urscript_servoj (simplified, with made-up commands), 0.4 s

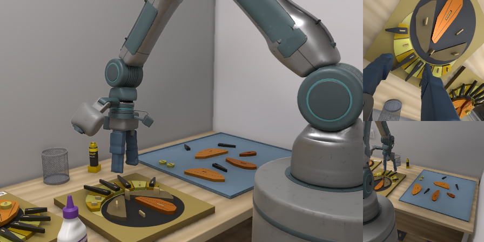R joints -33 37 109 17 36 -20, 441 322 94, -10 14 -99, -63 76 17, 66. Torso joints 281. Base. Camera -544 663 472, 86 -46 -24, -47 -88 0
servoj([-0.5836, 0.6430, 1.8980, 0.2917, 0.6279, -0.3521])
rq_move(67)
set_torso([0.281])
set_base([0.000, 0.000, 0.0000])

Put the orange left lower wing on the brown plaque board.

servoj([-0.4128, 0.5731, 2.0493, 0.3072, 0.4515, 0.2268])
rq_move(95)
set_base([0.000, 0.000, -0.0001])
